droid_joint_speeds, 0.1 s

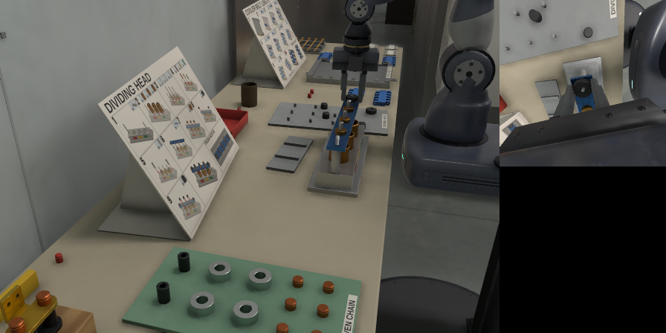R joints -1 7 121 0 51 85, 320 7 130, 0 0 -100, -99 -11 0, 31. Torso joints 548. Base. Camera 229 1251 551, 25 -85 -46, -96 -28 -1

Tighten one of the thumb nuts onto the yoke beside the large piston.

[-0.01, 0.00, 0.00, -0.02, 0.00, 2.14, 0.80, 0.000, 0.000, 0.000, 0.00]
